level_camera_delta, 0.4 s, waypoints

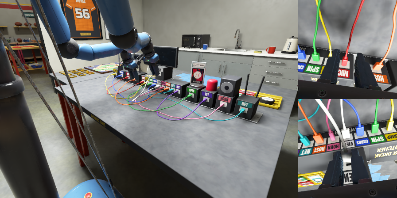R 42 229 974, 30 90 30, -71 0 70, 19. L -98 280 1047, 26 93 27, -71 -1 71, 30. Base. Camera 377, 0 39 92, 100 1 0

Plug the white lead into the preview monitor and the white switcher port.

R508498506500501500481 L500500500500500500500
